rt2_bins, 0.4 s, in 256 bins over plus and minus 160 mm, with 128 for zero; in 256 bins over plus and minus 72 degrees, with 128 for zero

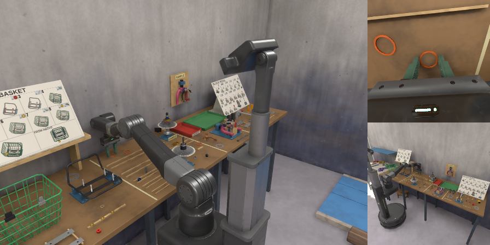R 820 -128 12, 0 0 -100, 0 100 0, 42. Base. Camera -478 690 812, 61 -70 -38, -76 -65 -1

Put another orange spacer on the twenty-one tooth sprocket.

0 123 126 150 128 128 128 183 128 128 128
